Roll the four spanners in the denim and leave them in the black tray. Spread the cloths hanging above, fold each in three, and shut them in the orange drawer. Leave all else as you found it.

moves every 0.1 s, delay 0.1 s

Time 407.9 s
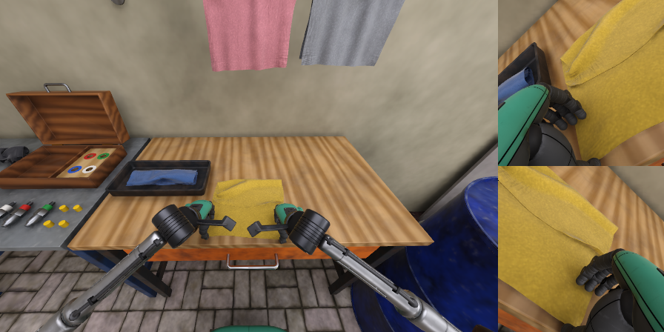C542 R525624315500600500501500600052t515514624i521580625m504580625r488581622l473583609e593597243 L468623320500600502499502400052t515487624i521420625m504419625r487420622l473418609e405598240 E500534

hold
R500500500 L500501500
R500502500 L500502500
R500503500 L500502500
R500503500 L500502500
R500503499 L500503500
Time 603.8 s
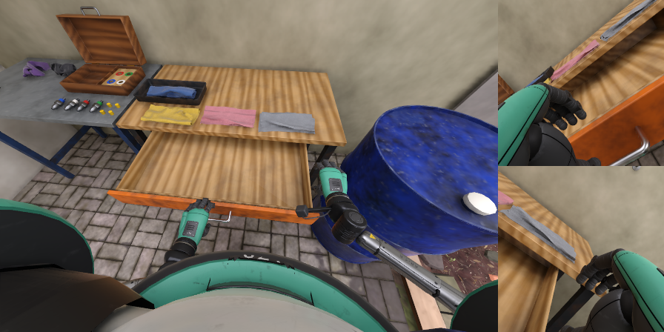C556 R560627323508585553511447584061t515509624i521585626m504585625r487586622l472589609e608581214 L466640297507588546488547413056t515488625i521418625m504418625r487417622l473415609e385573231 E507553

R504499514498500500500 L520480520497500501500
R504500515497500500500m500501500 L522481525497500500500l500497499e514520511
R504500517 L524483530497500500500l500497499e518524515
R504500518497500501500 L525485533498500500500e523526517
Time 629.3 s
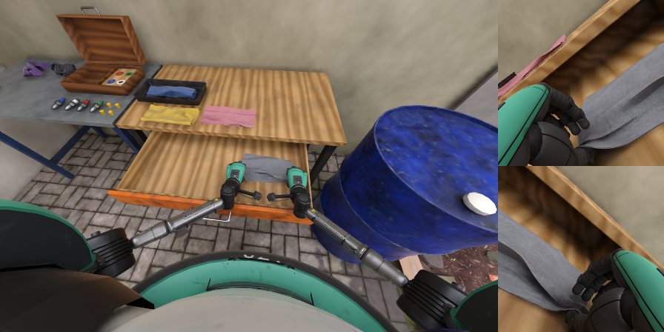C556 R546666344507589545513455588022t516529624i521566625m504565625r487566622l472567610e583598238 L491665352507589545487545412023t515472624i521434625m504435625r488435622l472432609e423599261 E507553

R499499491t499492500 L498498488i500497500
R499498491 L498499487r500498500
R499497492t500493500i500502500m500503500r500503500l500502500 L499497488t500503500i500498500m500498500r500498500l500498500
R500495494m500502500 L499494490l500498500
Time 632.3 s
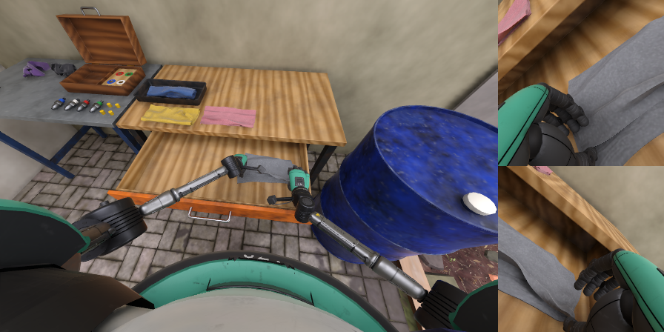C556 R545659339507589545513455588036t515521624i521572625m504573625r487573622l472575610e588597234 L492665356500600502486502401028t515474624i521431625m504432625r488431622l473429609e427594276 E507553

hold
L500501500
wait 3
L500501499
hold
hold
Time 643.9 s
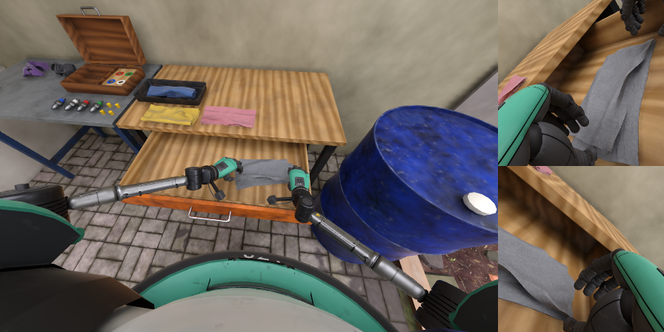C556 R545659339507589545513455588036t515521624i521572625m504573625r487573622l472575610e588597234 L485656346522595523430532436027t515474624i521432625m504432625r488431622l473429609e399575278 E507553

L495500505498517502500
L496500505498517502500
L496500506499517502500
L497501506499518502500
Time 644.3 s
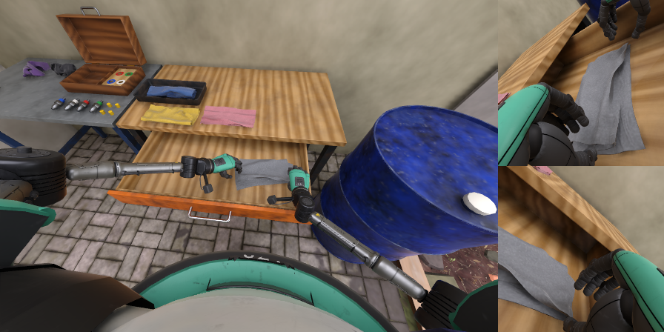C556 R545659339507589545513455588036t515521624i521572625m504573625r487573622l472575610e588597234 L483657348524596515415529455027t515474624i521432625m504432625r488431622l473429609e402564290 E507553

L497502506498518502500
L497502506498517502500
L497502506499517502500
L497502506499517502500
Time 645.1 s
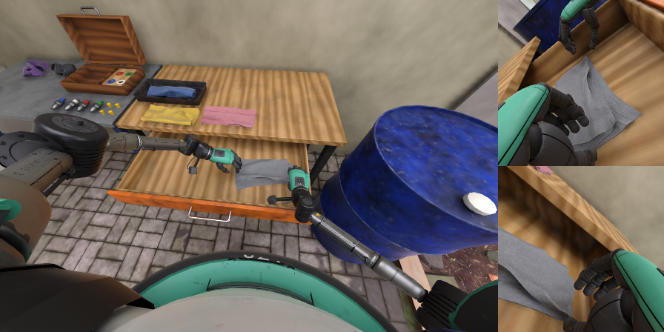C556 R545659339507589544513455588036t515521624i521572625m504573625r487573622l472575610e588597234 L481659352523597501403523501027t515474624i521432625m504432625r488431622l473429609e419560303 E507553

L499503503500509501500
L499502501500505501500
hold
hold
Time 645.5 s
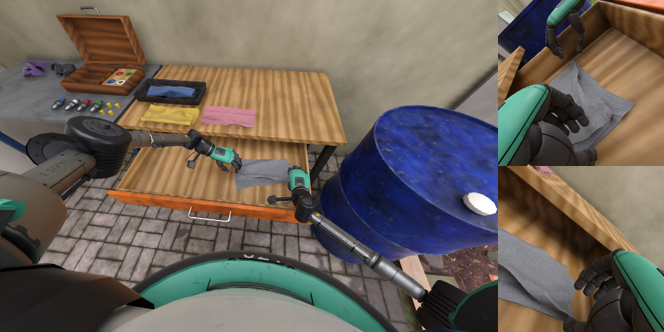C556 R545659339507589544513455588036t515521624i521572625m504573625r487573622l472575610e588597234 L480660354521598497403521514027t515474624i521432625m504432625r488431622l473429609e427563304 E507553

L502500501500499501500t500499500i500502500m500502500r500502500l500502500
L505502501500500502500t501495499m500501500
L508504501501500503500t500499500m500501500
L510505501501500504500
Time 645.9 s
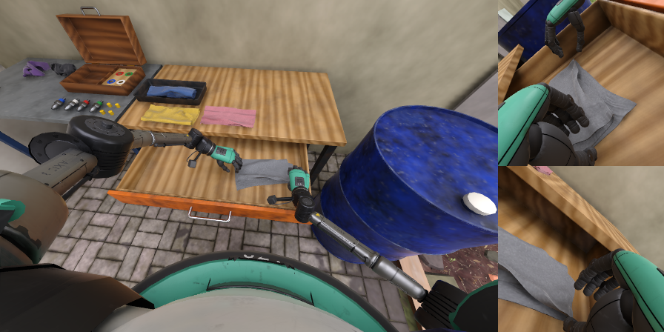C556 R546659339507589545513455588036t515521624i521572625m504573625r487573622l472575610e588597234 L481660354519598497403520513025t515473624i521433625m504433625r488433622l473431609e428563305 E507553

L511505502501500505500
L511505502501500505500
L511506502501500505500
L510506501501500505500
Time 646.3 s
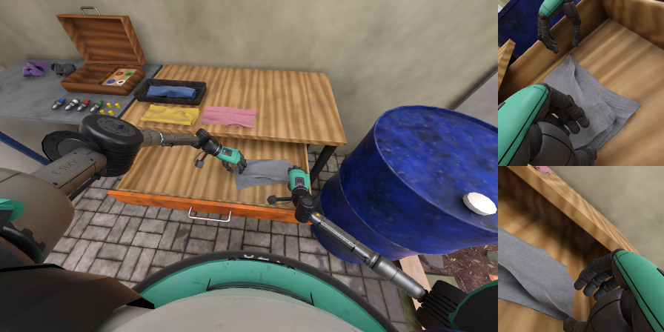C556 R545659339507589544513455588036t515521624i521572625m504573625r487573622l472575610e588597234 L485663355513599498402513514024t515473624i521434625m504433625r488433622l473431609e432563306 E507553

L509505501500500504500
L506503501
L503502500500500501500
hold
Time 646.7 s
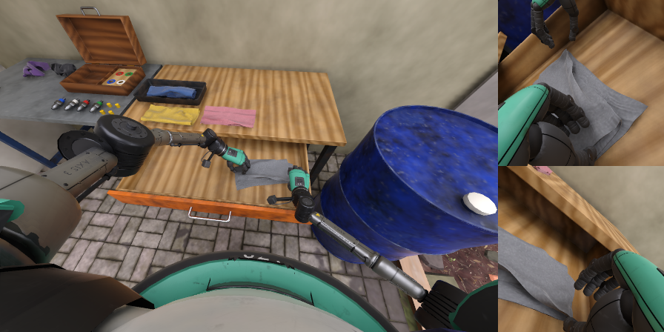C556 R545659339507589544513455588036t515521624i521572625m504573625r487573622l472575610e588597234 L489665355508600498401508514024t515473624i521434625m504433625r488433622l473431609e437564306 E507553

hold
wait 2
L500500500
L500501500
hold
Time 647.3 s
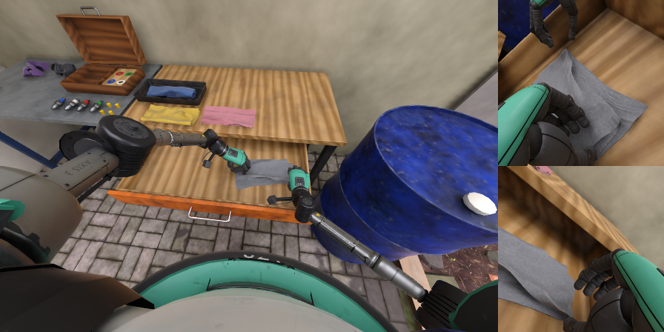C556 R545659339507589545513455588036t515521624i521572625m504573625r487573622l472575610e588597234 L489665355507600499401507514024t515473624i521434625m504433625r488433622l473431609e437564306 E507553

L500501499
L500501499
L500501500
L500501500
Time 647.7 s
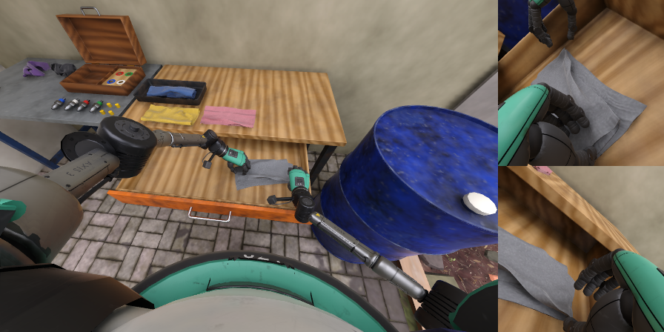C556 R545659339507589545513455588036t515521624i521572625m504573625r487573622l472575610e588597234 L489666355507600499401507514024t515473624i521434625m504433625r488433622l473431609e438565306 E507553

L500501500
L500501500
L500501500
L500502500
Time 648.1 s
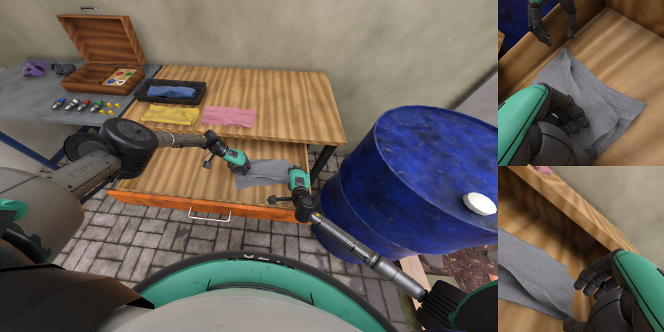C556 R545659339507589545513455588036t515521624i521572625m504573625r487573622l472575610e588597234 L489666355507600499401507514024t515473624i521434625m504433625r488433622l473431609e438565305 E507553

hold
L500501499
L500501500
L500501500
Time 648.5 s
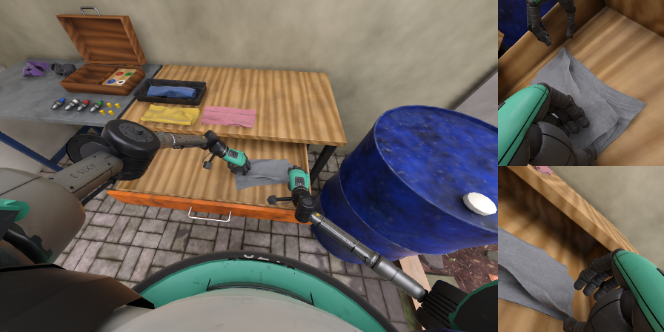C556 R545659339507589545513455588036t515521624i521572625m504573625r487573622l472575610e588597234 L489667355507600499401507514024t515473624i521434625m504433625r488433622l473431609e439566305 E507553

L500501500
L500500500
hold
hold
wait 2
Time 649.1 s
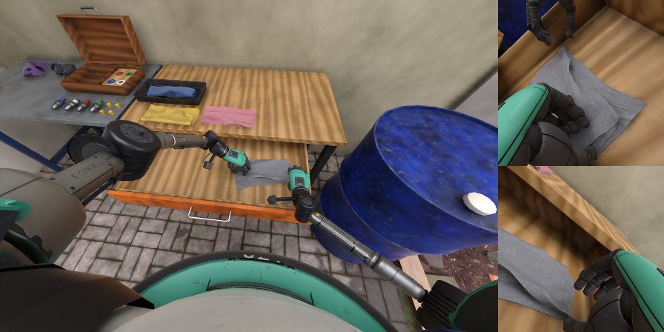C556 R545659339507589545513455588036t515521624i521572625m504573625r487573622l472575610e588597234 L489667355507600499401507514024t515473624i521434625m504433625r488433622l473431609e439566305 E507553

hold
L500499500t501500500
L500498500t500497500i500502500m500503500r500503500l500503500
Lt500495500i500505500m500505500r500505500l500505500
Lm500505500r500505500l500505500
Lt500496500i500505500m500505500r500505500l500505500
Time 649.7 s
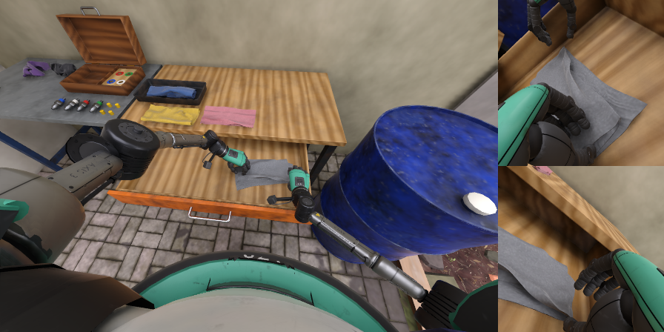C556 R545659339507589545513455588036t515521624i521572625m504573625r487573622l472575610e588597234 L489667355507600499401507514018t515469624i521437625m504437625r488437622l473435609e439566305 E507553

Lt500496500i500505500m500505500r500505500l500505500
Lt500496500i500505500m500505500r500505500l500505500
Lt500496500i500505500m500505500r500505500l500505500
Lt500495500i500505500m500505500r500505500l500505500
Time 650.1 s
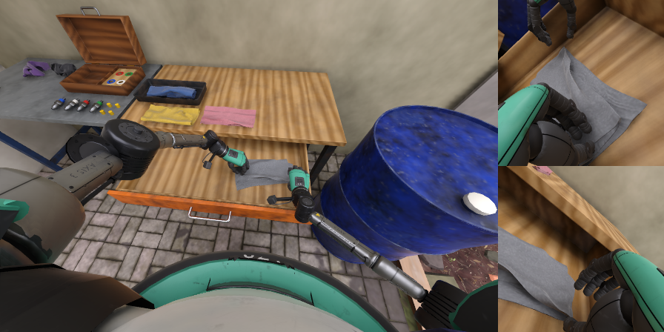C556 R545659339507589545513455588036t515521624i521572625m504573625r487573622l472575610e588597234 L489667355507600499401507514007t515465624i521443625m504443625r488443622l473441609e439566305 E507553

Lt500495500i500505500m500505500r500505500l500505500
Lt500495500i500506500m500505500r500506500l500505500
Lt500495500i500506499m500506500r500506500l500505500
Lt500494500i500505499l500504500
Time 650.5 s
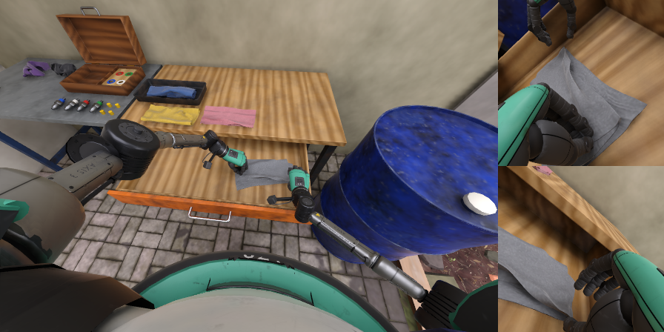C556 R545659339507589545513455588036t515521624i521572625m504573625r487573622l472575610e588597234 L489667355507600499401507514000t515460625i521448626m504450626r487450622l472448609e439566305 E507553

Lt500494499
Lt501492497i499505498m501503498
Lt502479491i498512495m501506496
Lt504468484i498519492m501509495
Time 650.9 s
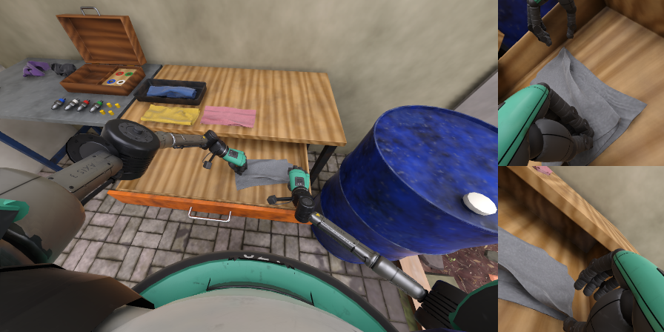C556 R545659339507589545513455588036t515521624i521572625m504573625r487573622l472575610e588597234 L489667355507600499401507514000t515458625i521449626m504453625r487453622l473451609e439566305 E507553

Lt505466482i498521491m501510495
hold
hold
Lt506468483
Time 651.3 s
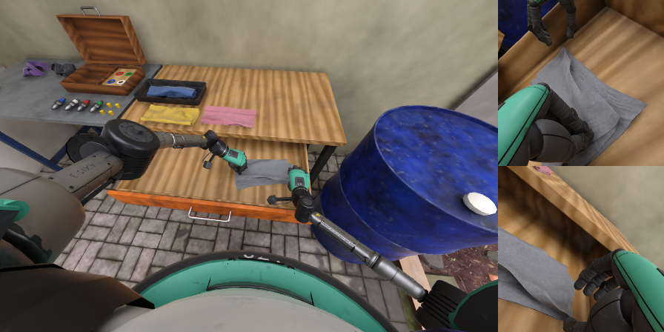C556 R545659339507589545513455588036t515521624i521572625m504573625r487573622l472575610e588597234 L489667355507600499401507514000t513455624i521451625m503454625r488453622l473451609e439566305 E507553

Lt506469483
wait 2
R500495500t500499500i500501500m500501500r500501500 L499497499500498500500t506471484i498519491m502508495r500499500
R500489500 L499495499500496499500t504485492i499509496m501501498r499494500l499495500
R500484500 L499492499500494498500t502507499i500494500m501488500r499489501l498485501
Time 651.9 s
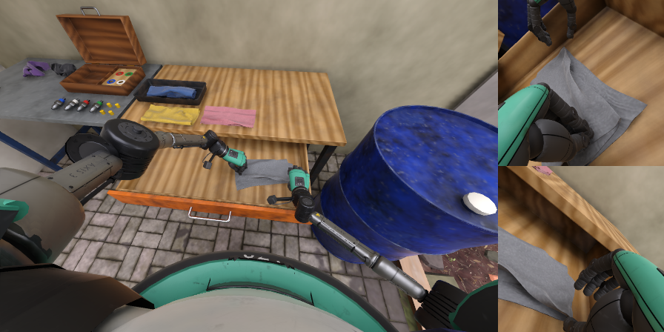C556 R545659339507589544513455588037t515521624i521573625m504573625r487573622l472575610e588596233 L489666355507600499401507513000t513454623i521450626m502454625r488453622l473451609e438565305 E507553

R500482499499500500500 L499491498500492497500t502518501i500491499m500484501r500483500l499483501
R500480500 L499490497500491496500t501518502i500487500m501484501r501491499l500489500
R501480500 L499491497501490496500t500504501i500497500m501498500r501500499l502502499
R501483500 L499492497501487496500t500502501i500496500m501498500r500498500l501500499
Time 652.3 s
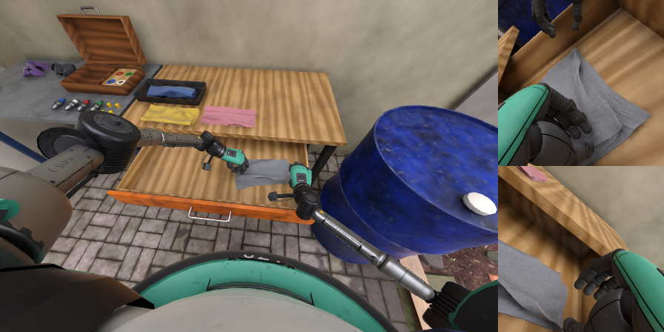C556 R545651339506590544513456589038t515520624i521573625m504573625r487574622l472575610e591595233 L489663354511599500401511502014t515468624i521440625m503439626r487438622l471434610e430561306 E507553

R501487499 L499494495501485496500t500506500i500494500m500494500r500492500l501494499
R502489499 L500495494502484496500t500507500r500492500
R504490499 L501495494502483496500l500495500
R505490499 L502496493502483497500
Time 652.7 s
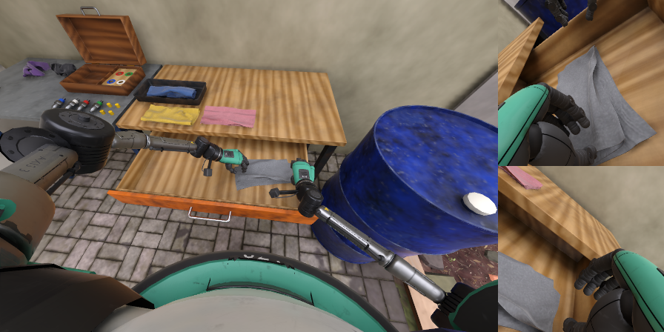C556 R546645339506590544512456589038t515520624i521573625m504573625r487574622l472575610e594594233 L489660353516599505403517482025t515473624i521433626m504433625r487432621l473431609e419558304 E507553

R505491499 L502496492502483497500
R506492499 L503496492502483497500
R507492499 L503497492502483496500
R508492499e510493501 L504497492502483496500
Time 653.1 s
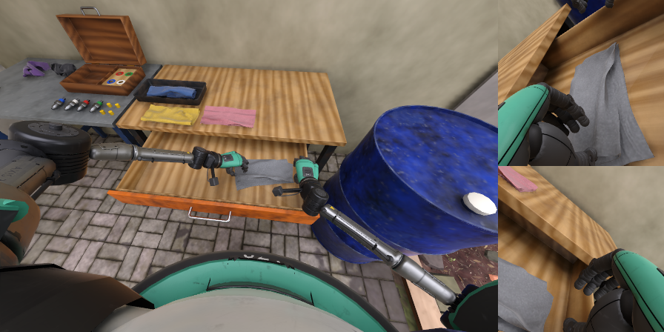C556 R548642339507590544512456589038t515520624i521573625m504573625r487574622l472575610e596592232 L490658350519598512411522459028t515474624i521432626m504432625r488431621l473429609e410560298 E507553

R508493499 L504497492502483497500
R508493499 L505497493502483497500
R510494499 L506498494503483497500
R510494498 L506499494503483497500
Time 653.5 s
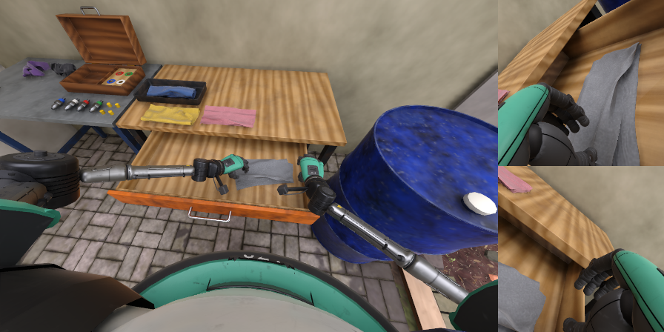C556 R551639338506590544512456589038t515520624i521573625m504573625r487574622l472575610e600589232 L491657347520596519425527440028t515474624i521432626m504432625r488431621l473429609e404569288 E507553

R510494498 L507499495502483496500
R510494498 L508499496502483497500
R511494498 L509500497501483498500
R512494498 L511501498500483499500
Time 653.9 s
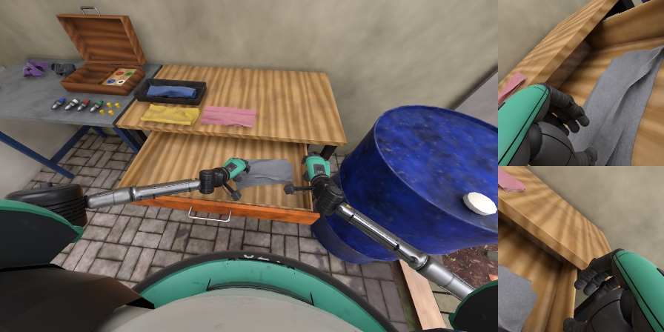C556 R555636337506590544512456589038t515520624i521573625m504573625r487574622l472575610e603586230 L494656346519595526444532424028t515474624i521432626m504432625r488431621l473429609e404580278 E507553

R514495498 L515501499499483500500
R516495498 L519502500498483501500e526516501
R518494497 L521504500498483501500
R517495497 L522504501498484502500
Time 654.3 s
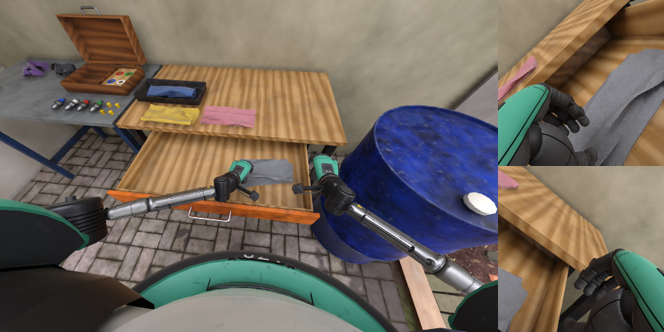C556 R561634336507590544512456589038t515520624i521573625m504573625r487574622l472575610e607583228 L499657345512595529465531412028t515474624i521432626m504432625r488431621l473429609e413588275 E507553

R516496497 L520504500498486502500
R513497498 L517503501498489501500
R510497498 L512503500499492500500
R505498499 L507501500500495500500
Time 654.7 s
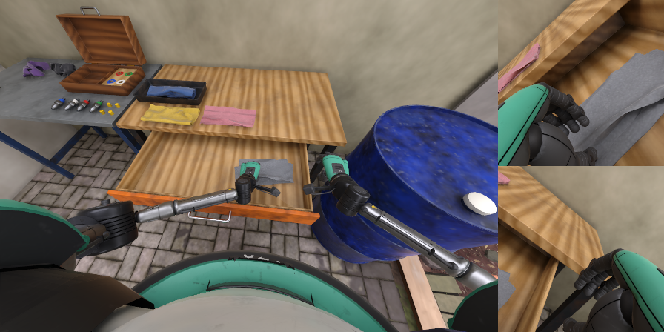C556 R567632335506590544512456589038t515520624i521573625m504573625r487574622l472575610e611578226 L507659345505596527483528406028t515474624i521432626m504432625r488431621l473429609e425593275 E507553

hold
R500500500
hold
Lt500503500i500498500m500498500r500498500l500498500
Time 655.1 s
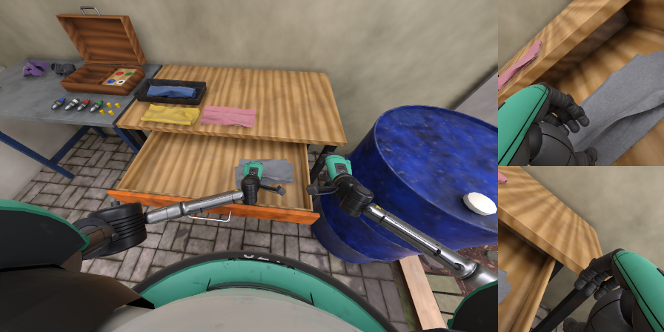C556 R569632335506590544512456589038t515520624i521573625m504573625r487574622l472575610e612577226 L509659345504596528487528405028t515474624i521432626m504432625r488431621l473429609e429595275 E507553

L498500502499500500500t500508500i500492500m500492500r500492500l500492500
L495500504497499500500t500513500i500487500m500487500r500488500l500488500
L492499507496499501500t500516500i500484500m500484500r500484500l500484500
L490499508496499501500t500517500i500483500m500483500r500484500l500488499
L488500509495498500500t500514500i500487500m500487500r500487500l500492498
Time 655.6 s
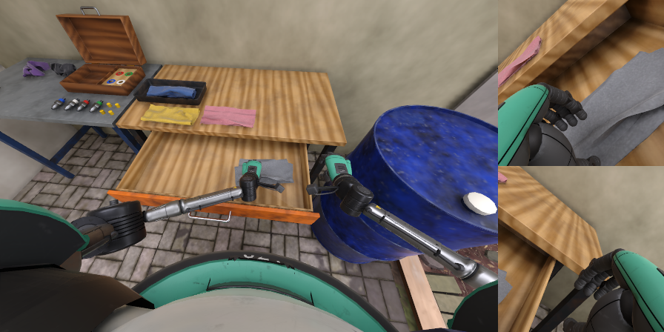C556 R569632335506590544512456589038t515520624i521573625m504573625r487574622l472575610e612577226 L507659347503597524488525404054t515487624i521418626m504418626r487418622l473415609e428594276 E507553

L487501510495498500500t500508500l500495498
L487500511495498501500l500496499
L487500511494498501500l500499500e496492509
L487500511494498500500l500499500
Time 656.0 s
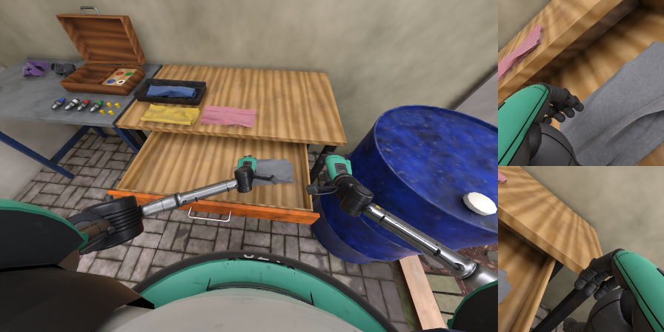C556 R569632335506590544512456589038t515520624i521573625m504573625r487574622l472575610e612577226 L502660351502598518490518402080t515501624i521406626m503406626r487406622l473406607e426592278 E507553

L487500511495498500500t500504500i500496500m501496500r500496500l500496498
L488502510495498500500t500509499i500492499m501491499r500490500l499492496
L488502511495498500500t500510498i499493499m500489499l500493496
L488503511495498501500i500493499r500493500l499493497
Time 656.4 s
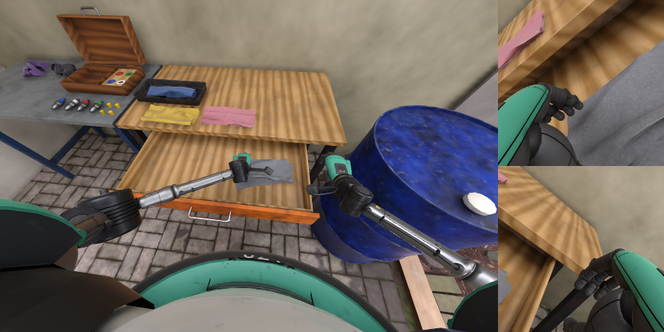C556 R569632335506590544512456589038t515520624i521573625m504573625r487574622l472575610e612577226 L497660355501600510493510401089t515505624i522401626m504401625r487401622l473403606e425590281 E507553

L488504510496498501500i500496499m500497500r500496500l499495497
L489505509496498500500
L490505508497498500500
L493504507497498500500l500500501
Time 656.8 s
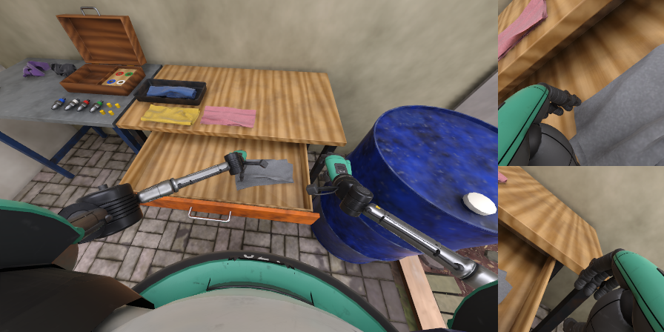C556 R569632335506590544512456589038t515520624i521573625m504573625r487574622l472575610e612577226 L492662359500600503496503400096t515512623i521396625m504394625r487393622l472396602e425588283 E507553

L495503505
L497501503499499500500l501500500
Ll500499499
hold
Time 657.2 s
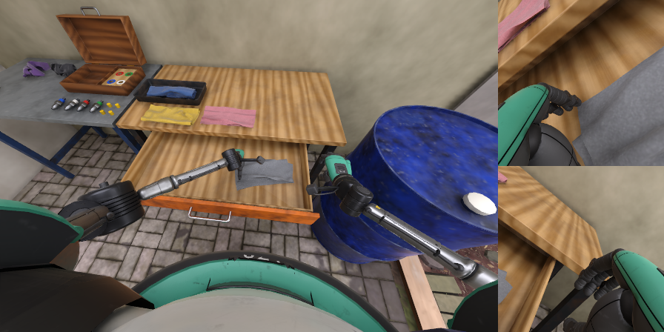C556 R569632335506590544512456589038t515520624i521573625m504573625r487574622l472575610e612577226 L489663361500600500498500400096t515512623i521396625m504394625r487393622l472397603e426588284 E507553

hold
hold
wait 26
L500501500
L501503500
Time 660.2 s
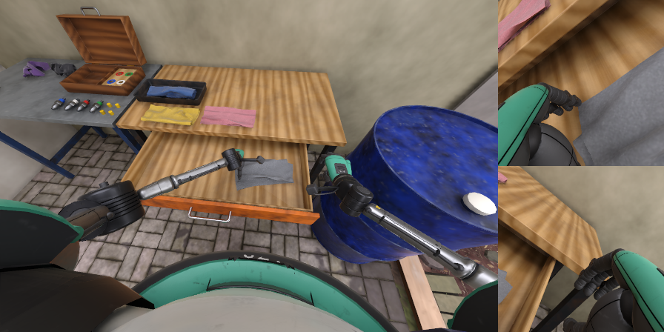C556 R569632335506590544512456589038t515520624i521573625m504573625r487574622l472575610e612577226 L489663361500600500498500400096t515512623i521396625m504394625r487393622l473398603e426588284 E507553

L503504500
L503505500
L503505500
L502504500
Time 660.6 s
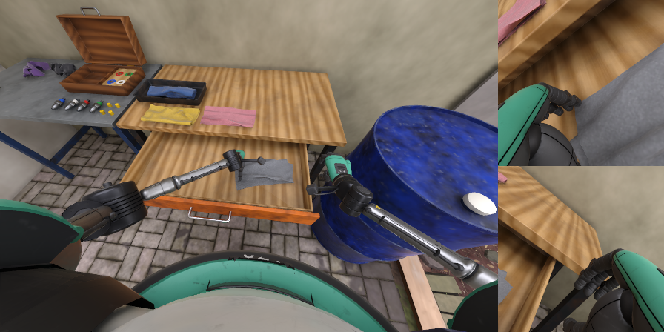C556 R569632335506590544512456589038t515520624i521573625m504573625r487574622l472575610e612577226 L490665361500600500498500400096t515512623i521396625m504394625r487393622l473398603e428588284 E507553

L501504500
L499503500
L499503500
L500502500
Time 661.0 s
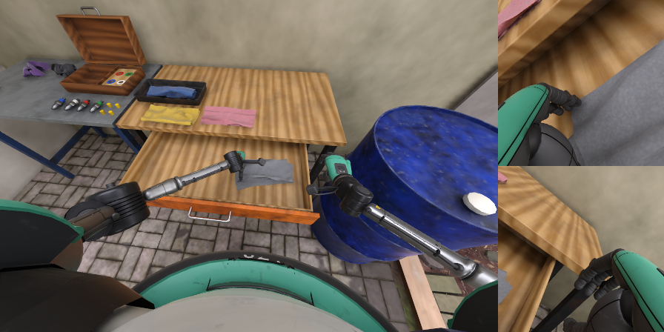C556 R569632335506590544512456589038t515520624i521573625m504573625r487574622l472575610e612577226 L490667361500600500498500400096t515512623i521396625m504394625r487393622l473397603e429589284 E507553

L501502499
L500502499
L500502500
L500502500
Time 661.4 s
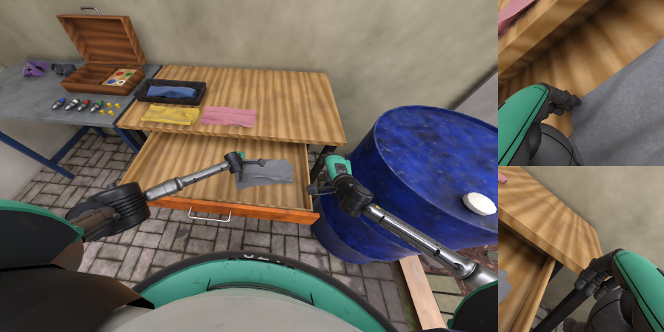C556 R569632335506590544512456589038t515520624i521573625m504573625r487574622l472575610e612577226 L491668362500600500498500400096t514512622i521396625m504394625r487393622l473397603e429589284 E507553

L500500500m500500501
Lt501500500
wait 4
Lt500489502i500504501m500504500r500504500l500504502
L500501498t500488502i500509501m500509500r500510500l500508504
L500501497t500489501i500510500m500512500r500511500l500509504
